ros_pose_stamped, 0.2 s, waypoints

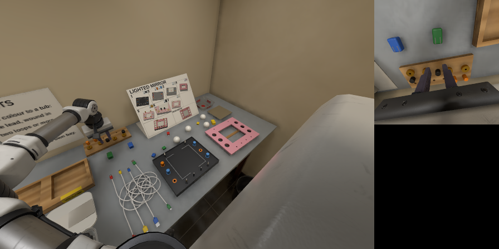R 871 1 73, 18 1 -98, -6 100 0, 29. Base. Head -38 40. Camera 237 -52 573, 60 -47 -65, -62 -79 0
pose: {position: {x: 0.8707, y: 0.0005, z: 0.0728}, orientation: {x: -0.028, y: 0.995, z: 0.001, w: 0.090}}
gripper: {position: 0.0288}
base: {forward: 0.0000, left: 0.0000, turn_left: 0.000}
head: {pan: -0.665, tilt: 0.706}

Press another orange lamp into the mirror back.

pose: {position: {x: 0.9220, y: 0.0288, z: 0.0738}, orientation: {x: -0.030, y: 0.995, z: 0.003, w: 0.095}}
base: {forward: -0.0001, left: 0.0000, turn_left: 0.000}
